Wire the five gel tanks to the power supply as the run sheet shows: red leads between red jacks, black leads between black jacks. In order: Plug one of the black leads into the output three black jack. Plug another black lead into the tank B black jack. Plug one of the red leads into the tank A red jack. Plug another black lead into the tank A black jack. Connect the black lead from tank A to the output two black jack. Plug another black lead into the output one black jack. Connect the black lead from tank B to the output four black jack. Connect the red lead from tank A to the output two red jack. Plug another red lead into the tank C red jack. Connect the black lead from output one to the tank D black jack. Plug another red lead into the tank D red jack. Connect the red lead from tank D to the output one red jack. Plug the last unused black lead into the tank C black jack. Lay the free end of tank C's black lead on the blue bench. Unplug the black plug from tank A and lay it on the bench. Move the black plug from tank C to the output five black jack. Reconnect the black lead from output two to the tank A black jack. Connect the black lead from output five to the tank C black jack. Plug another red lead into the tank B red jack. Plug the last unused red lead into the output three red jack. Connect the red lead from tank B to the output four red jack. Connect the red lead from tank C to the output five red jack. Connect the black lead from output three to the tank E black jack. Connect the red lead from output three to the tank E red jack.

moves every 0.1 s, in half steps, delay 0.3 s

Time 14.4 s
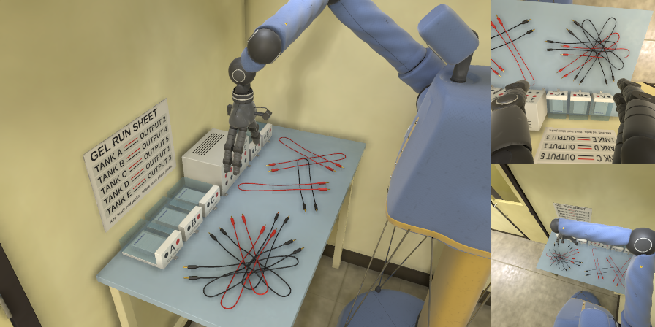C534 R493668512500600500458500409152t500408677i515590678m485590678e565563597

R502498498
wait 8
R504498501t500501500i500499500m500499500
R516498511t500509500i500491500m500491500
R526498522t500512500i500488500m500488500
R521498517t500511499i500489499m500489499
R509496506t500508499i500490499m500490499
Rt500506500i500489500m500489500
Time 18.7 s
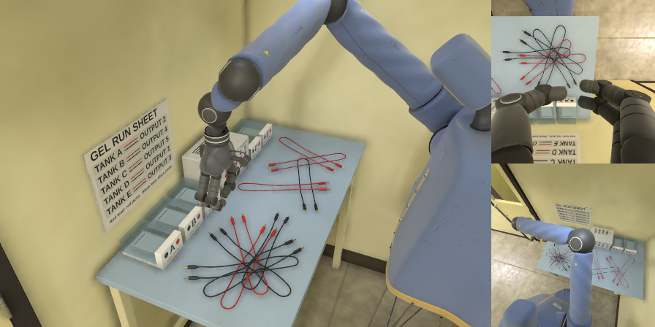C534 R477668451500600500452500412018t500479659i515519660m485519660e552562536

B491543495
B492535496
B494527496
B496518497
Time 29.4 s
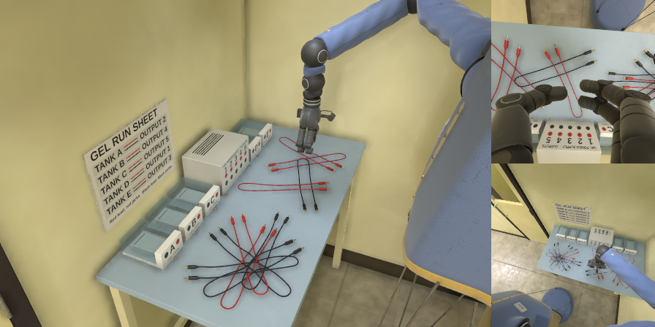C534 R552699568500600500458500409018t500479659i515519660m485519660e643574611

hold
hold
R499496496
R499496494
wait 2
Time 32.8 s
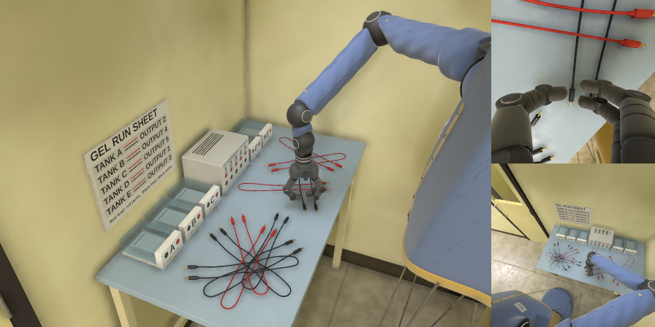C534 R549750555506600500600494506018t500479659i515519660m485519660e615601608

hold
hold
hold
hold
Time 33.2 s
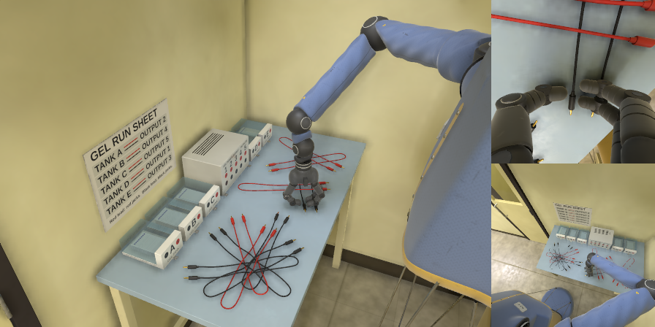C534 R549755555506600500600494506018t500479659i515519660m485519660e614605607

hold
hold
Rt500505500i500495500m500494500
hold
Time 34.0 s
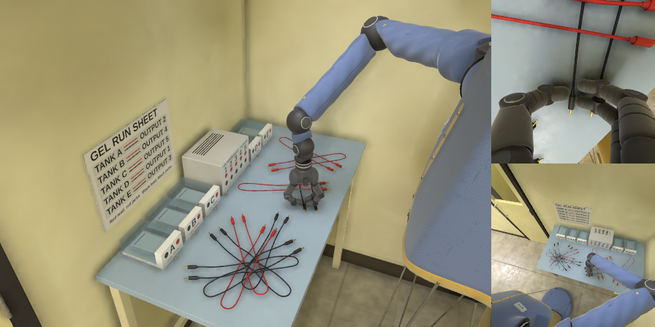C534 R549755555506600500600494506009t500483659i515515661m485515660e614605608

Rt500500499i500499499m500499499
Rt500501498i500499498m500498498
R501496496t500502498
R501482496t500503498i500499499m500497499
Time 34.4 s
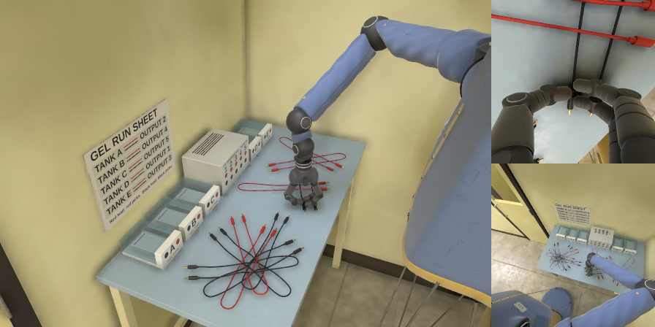C534 R549755555506600500600494506001t500486659i515509661m485511661e614605608

R500466498i500498500
R500458498t500504498m500496499e509476504
R501458496i500498499m500496498e507476504
R501474496t500505498i500498499m500495498e507486504
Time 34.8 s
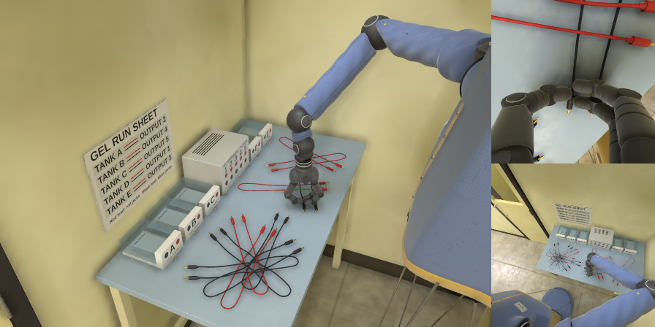C534 R549753554506600500600494506001t500486658i515508659m485511660e614605608

R500490498500500500500t500506497i500497498
hold
Rm500494497
R500498498i500498499
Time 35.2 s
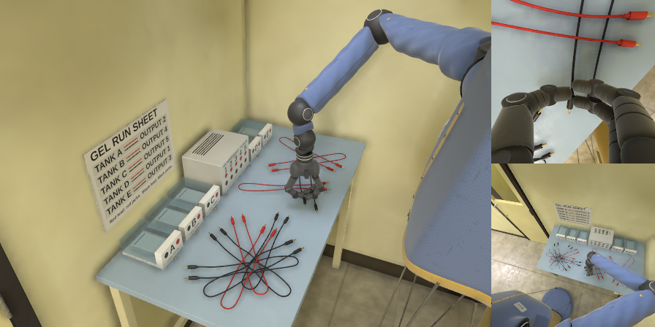C534 R549746554506600500600494506000t500487659i515507659m485511660e616600609

hold
hold
R496474501
R489448506500502500500
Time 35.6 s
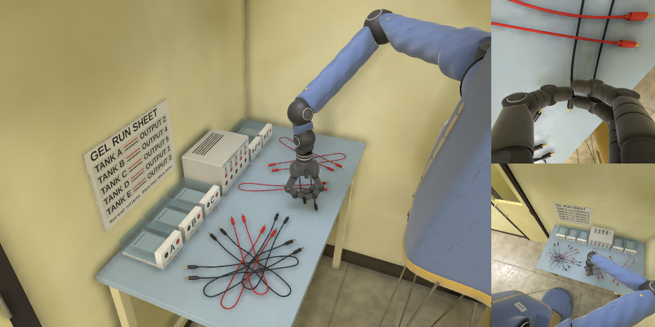C534 R549746555506600500600494506000t500487659i515507659m485511660e616600609

R482430510500514500500
R479424514500530500500e519464506
R469426520498548502500e519466506
R459436528498562502500e521474506
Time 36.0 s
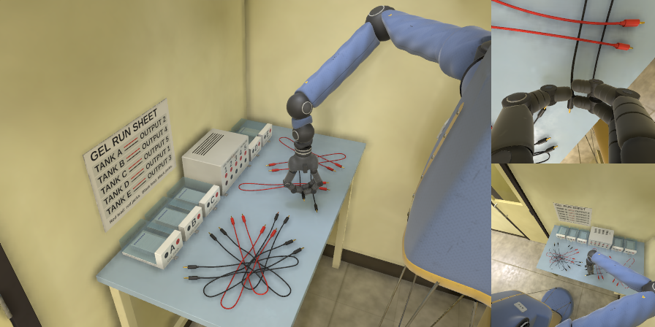C534 R548739556506600500600494504000t500487659i515507659m485511660e617597609

R452454535498568502500
R448470536498570502500
R446488536497572504500
R445500538499572504500
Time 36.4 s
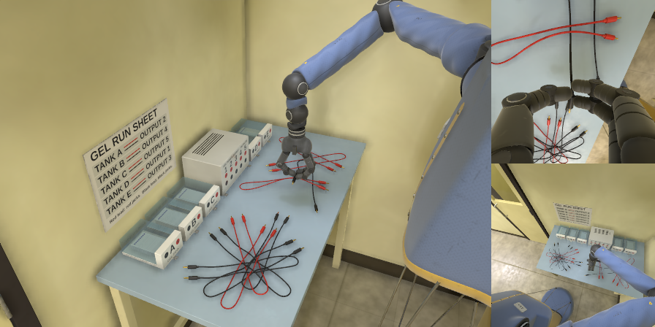C534 R540724562503600497593496464000t500487659i515506659m485511660e622589610

R448506536501570504500e490516498
R448512534501570506500e488516498
R450518535503572507500e484524497
R450522535503572505500e483530494
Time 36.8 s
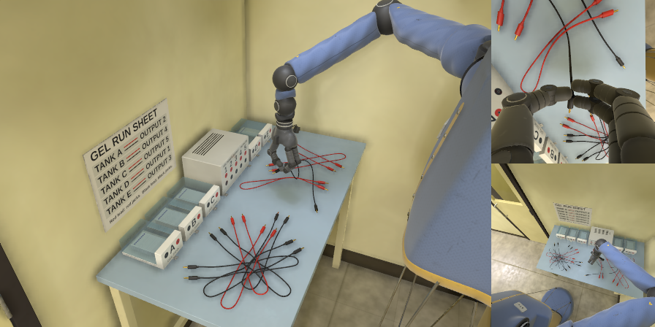C534 R527723571499600494561496420000t500487659i515506659m485511660e621592610

R450530537503570505500e475536493
R445536538503568505500e466538489
R446544536503562505500e462542488
R446542536505552505500
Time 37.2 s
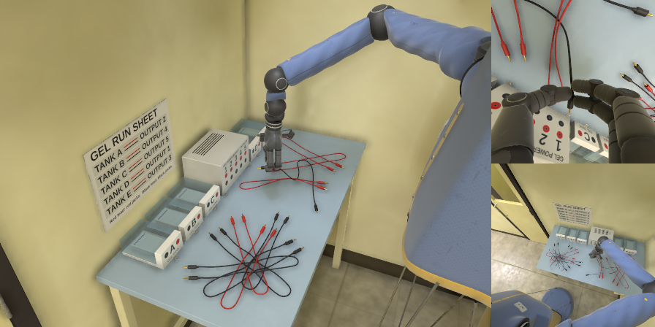C534 R516727579493600498510498400000t500487659i515506659m485511660e617596609

R455546530504532503500
R463542523
R472534515
R480522508
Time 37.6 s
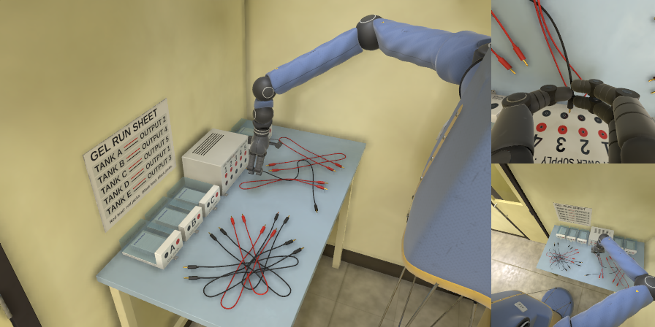C534 R503738588491600503467500406000t500487659i515506658m485511660e608604606

R491510504
hold
R501496496
R501496496502500500500
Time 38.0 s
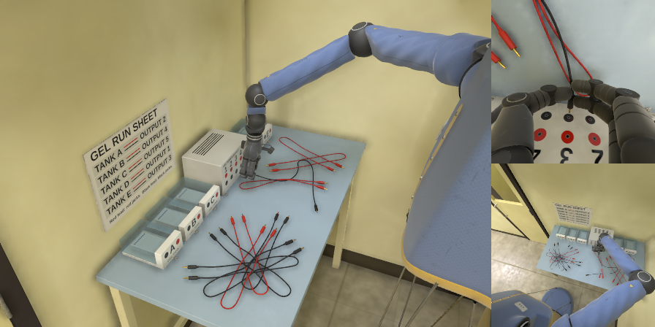C534 R498745592491600503465500406000t500487659i515506658m485511660e602609603

hold
hold
hold
R496496497502502502500
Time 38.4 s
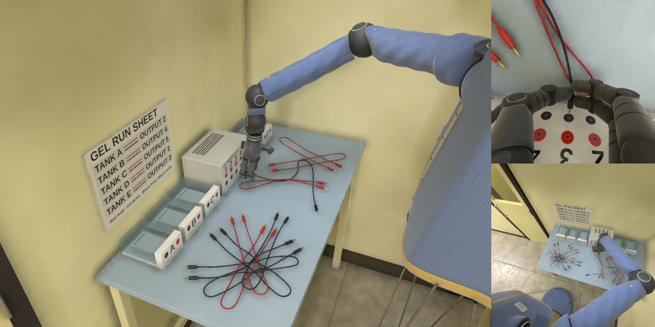C534 R497746592491599504465500406000t500487659i515506658m485511660e601609603

R492496498502504502500
R492496500502504502500
R489496502501502504500
R489496502
R491496502
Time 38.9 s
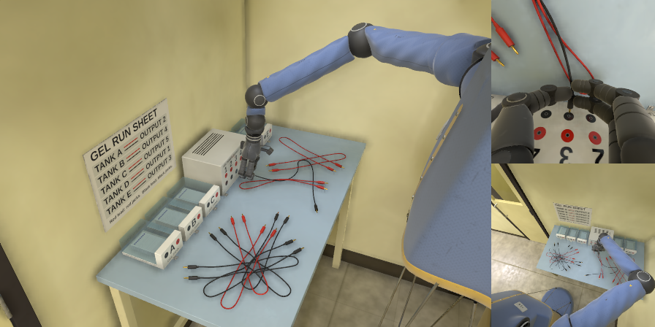C534 R496746592490599505463501407000t500487659i515506658m485511660e601610603

R492496500
R492496500
R489496502
R489496504
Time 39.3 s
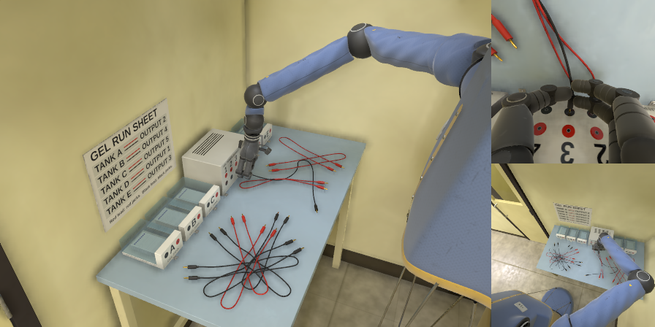C534 R494745593488599505463500407000t500487659i515506658m485511660e601610603

R487496505
R489496504
R485494503
R483494505
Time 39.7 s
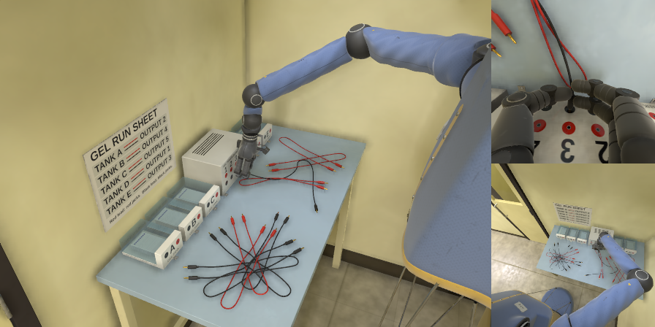C534 R492745594488599505463500407000t500487659i515506658m485511660e599610602

R480496506
R485496503
R489494502
R494494499
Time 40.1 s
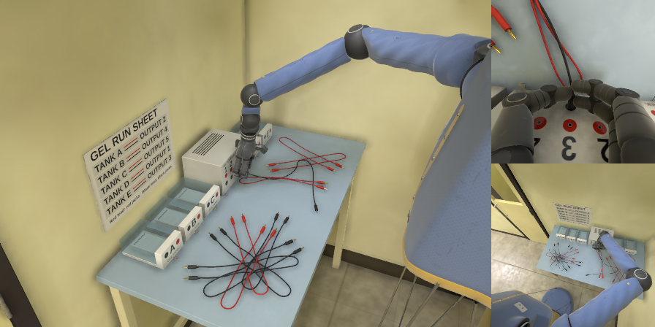C534 R491746595489599505463500407000t500487659i515506658m485511660e597611602

R498494498
R499494496
hold
hold
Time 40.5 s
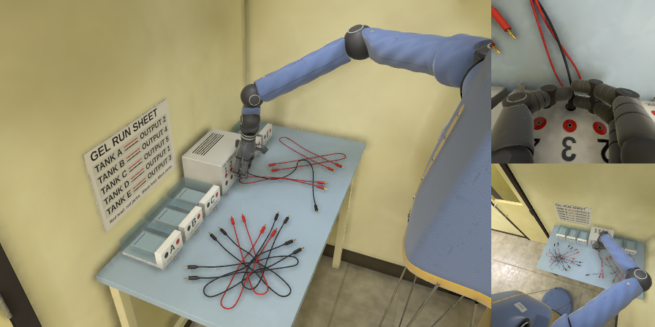C534 R491746595488599505463500407000t500487659i515506658m485511660e597611602

R501496496
hold
hold
hold
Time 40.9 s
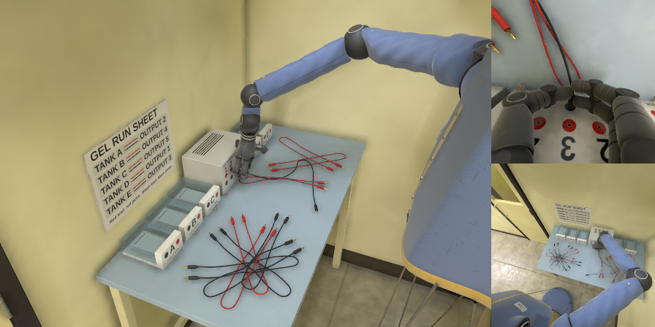C534 R491745595488599505462500407000t500487659i515506658m485511660e598611602

hold
Rt500505497i500499500m500495498
Rt500500498i500505501m500500499
Rt500495500i500511502m500506500
Rt500493500i500512502m500508500
R502496498t500493501i500509501
Rt500497500
hold
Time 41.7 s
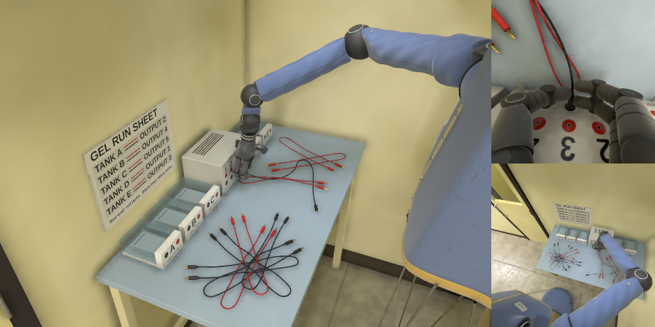C534 R491746594488599505463500407006t500484658i515513660m485514660e598611602

hold
R501484494
R500462492
R495452473
R487454442
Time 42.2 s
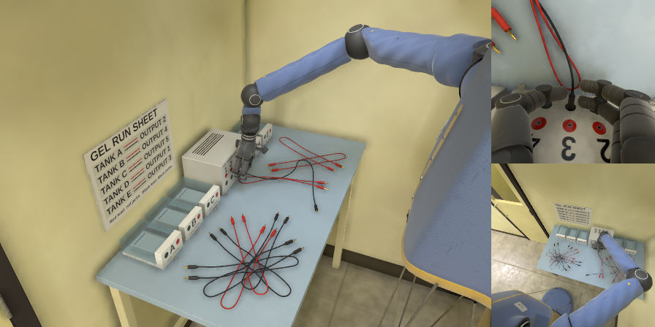C534 R491745595488599505463500407017t500480659i515519660m485519660e598611602

R477468412498496498500
R472484390499492496500e444500476
R470494377499488496500e435504470
R472496378497486495500e437508469
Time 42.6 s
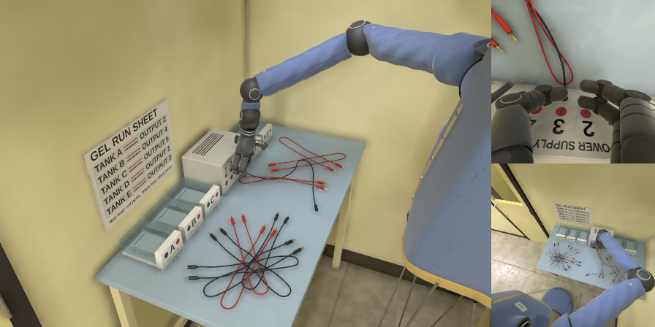C534 R489737588488599505463500407017t500480659i515519660m485519660e598607602

R474498380495486497500e437510467
R472498378495484497500
R470496379497482495500
R470496379497482495500
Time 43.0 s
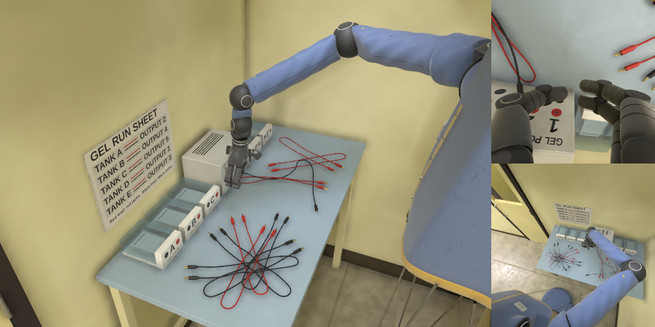C534 R483735563490599503470500404017t500480659i515519660m485519660e585607597

R465498381497482495500e423508445
R461498382497482495500e419504438
R457496383497482495500
R457496383497482495500
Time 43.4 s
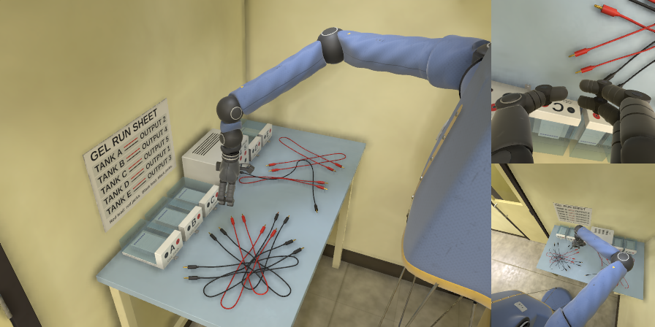C534 R476735536493600499483498401017t500480659i515519660m485519660e570610587

R456496385497484495500
R457498383497486495500e425510417
R458500387498490498500e429508416
R461504394500494500500e439512420
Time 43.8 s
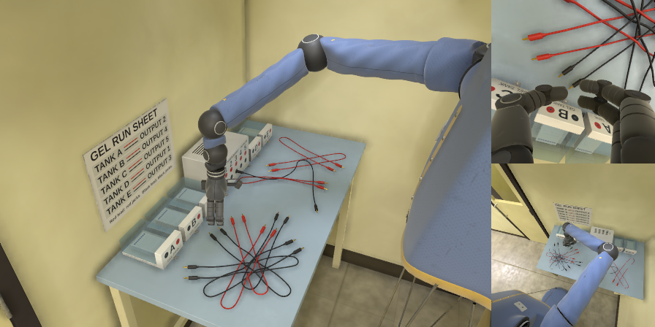C534 R467735510497600496497496400017t500480659i515519660m485519660e552611573

R469516412500496500500
R478534436
R488542461
R496540479
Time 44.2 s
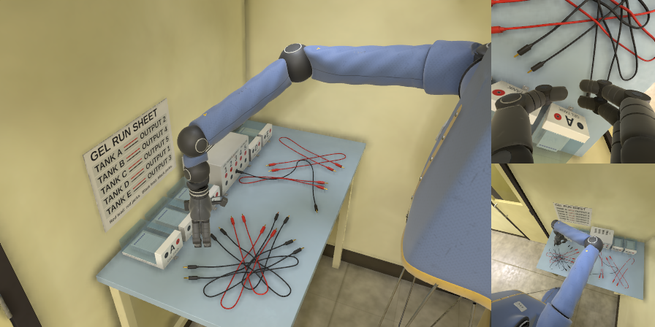C534 R457736486500600494505494400017t500480659i515519660m485519660e536613554

R500526492
R501512494
hold
hold
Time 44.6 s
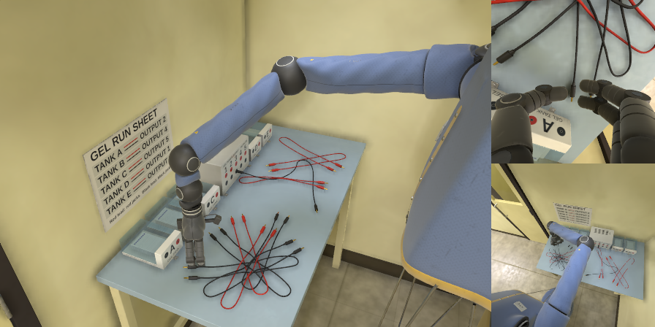C534 R454745476501600494506494400017t500480658i515519660m485519660e531619545

hold
hold
hold
hold
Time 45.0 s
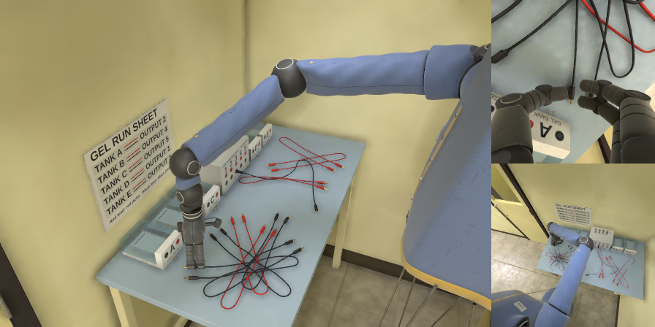C534 R454746475500600494506494400017t500480659i515519660m485519660e531620545

R502498498
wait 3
R501518496
R501538496500502500500
R501540494
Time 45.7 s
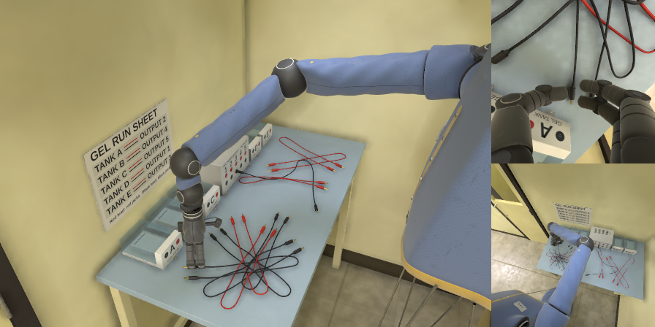C534 R454747476500600494506494400017t500480658i515519660m485519660e531621545

R501528496
R501514496
R500502498
hold
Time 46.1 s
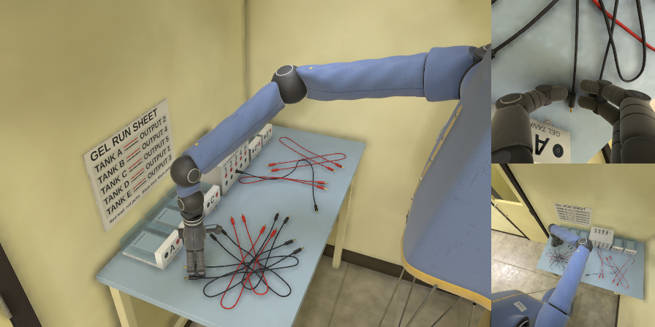C534 R454754475500600494505494400017t500480658i515519660m485519660e531625543

hold
hold
Rt500506500i500495500m500495500
hold
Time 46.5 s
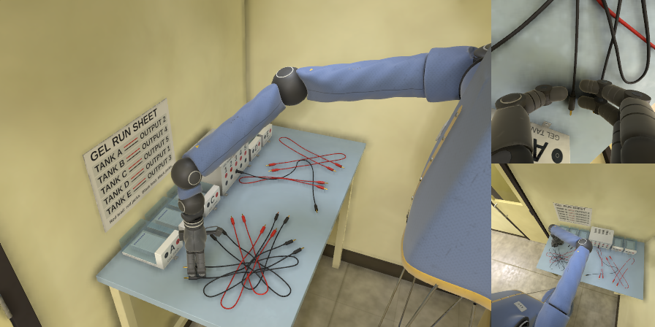C534 R454755475500600494505494400017t500480659i515519660m485519660e532626543

Rt500506500i500495500m500495500
Rt500504500i500495500m500495500
Rt500503500i500495500m500495500
Rt500503500i500495500
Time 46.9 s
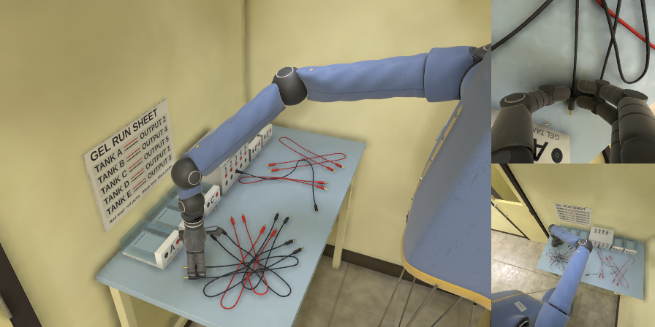C534 R454755475500600494505494400008t500485659i515515660m485516660e532626543

Rt500499500i500498500m500500501
Rt500501498i500499499m500499499
Rt500503498i500498499m500497499
Ri500498499
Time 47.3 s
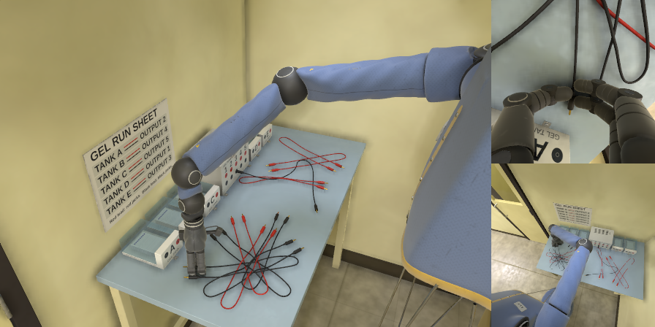C534 R454755475500600493505493400001t500488659i515510660m485512660e532626543

R500492498i500498499m500497499
R500478498t500504498m500496499
R500464498i500498498e495476503
R502456498t500505497i500497498m500495498
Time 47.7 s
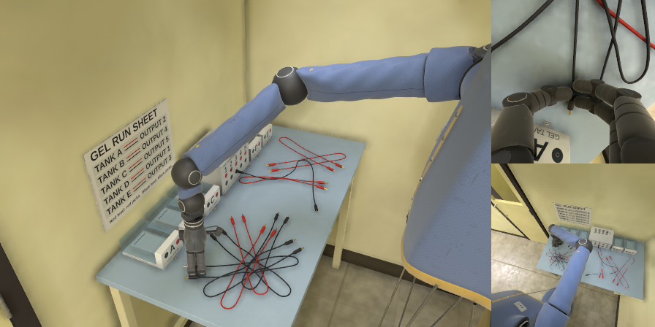C534 R454755475500600494505494400000t500488658i515509660m485512660e532626543

R503464496
R500480498
Rt500506497
hold
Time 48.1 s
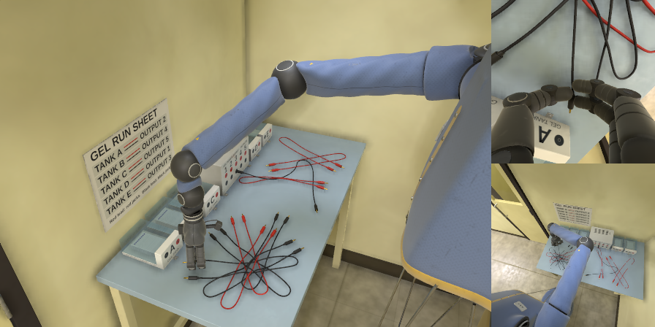C534 R454748475500600494505494400000t500488659i515508659m485512660e531622545

hold
R501498496
hold
R501498494
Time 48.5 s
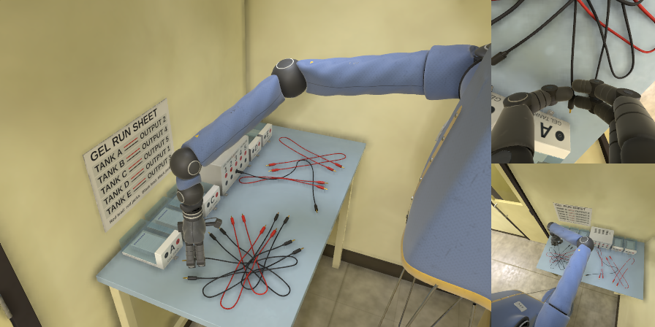C534 R454746475500600494505494400000t500488659i515507659m485512660e531620545

hold
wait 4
R504476511500502500500
R507456528502508502500
R511446553503522507500
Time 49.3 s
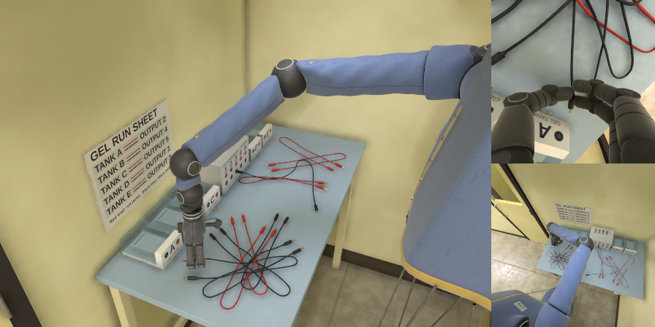C534 R454747475500600494505494400000t500488659i515507659m485512660e531621545

R519450575506536509500
R523474588508544512500e549490567
R521506588508544512500e546506554
R510530569507534507500
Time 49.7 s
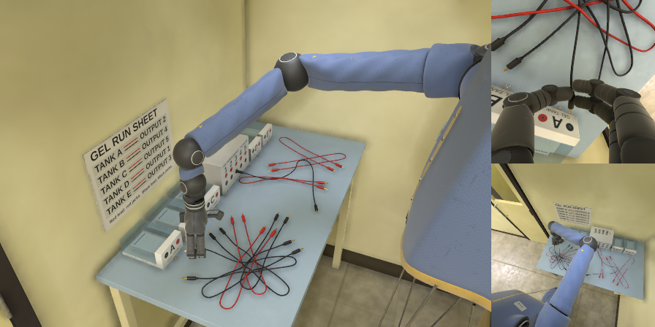C534 R455739482497600495497495400000t500488659i515507659m485512660e535617552

R501542545505522503500
R491538525505510503500
R487526512
R493512505
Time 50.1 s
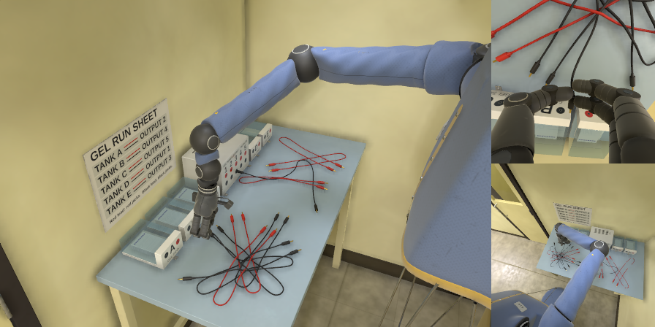C534 R459739500489599503467499406000t500488659i515507659m485512660e545617564

R498500500500500500500
R500496498
hold
hold
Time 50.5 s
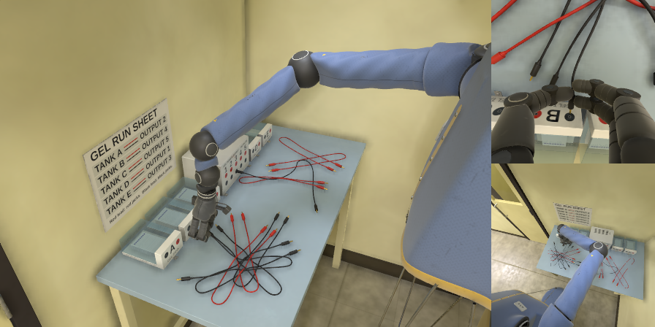C534 R457746505488599505462500407000t500489659i515507659m485512660e546621564

hold
Ri500497499m500494498
hold
R500496500m500494497
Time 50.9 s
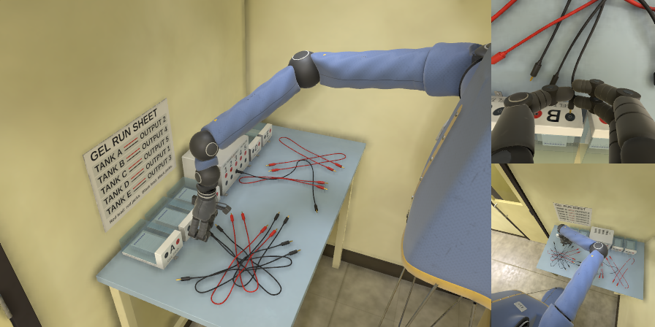C534 R457746505488599505462500407000t500489659i515507659m485512660e546621564

R496496501500500498500
R491496502500498498500
R490496500500498498500
R490496500
